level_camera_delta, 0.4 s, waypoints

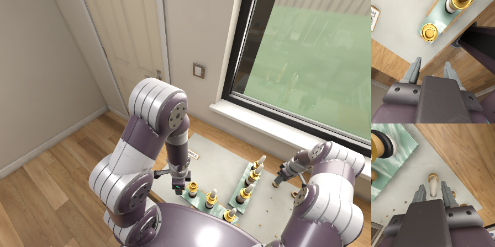R 520 822 331, 0 100 -1, 93 1 36, 41. L -27 684 255, -1 100 0, -6 0 -100, 60. Base. Camera 903, 0 74 67, 100 0 0

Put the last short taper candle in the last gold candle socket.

R499511500501501500500 L500500500 B500500500
